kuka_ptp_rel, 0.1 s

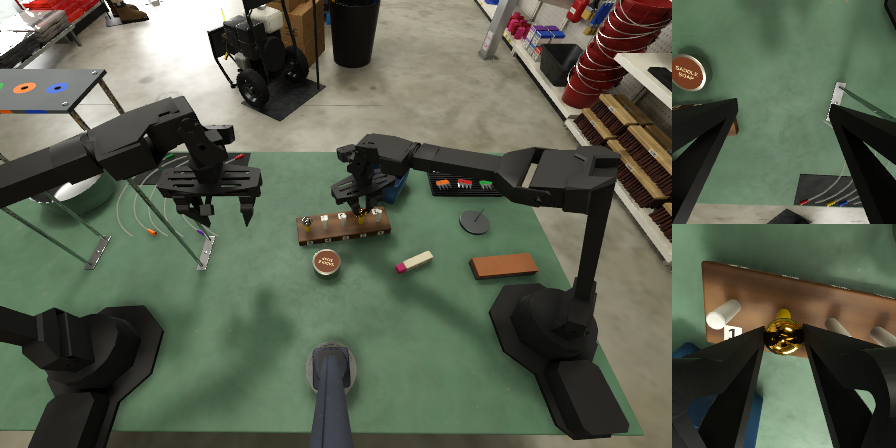R joints 52 28 79 -1 74 32, 358 -96 837, 0 -1 -100, -34 94 -1, 27. L joints 60 -2 90 1 95 59, 227 177 997, -5 4 -100, 1 100 4, 66. Camera -88 -4 1418, 57 -3 -82, -6 -100 0

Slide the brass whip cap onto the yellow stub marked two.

R: PTP_REL {A1 0.00, A2 0.07, A3 0.10, A4 -0.02, A5 -0.19, A6 0.00}
R: GRIP(16.6)
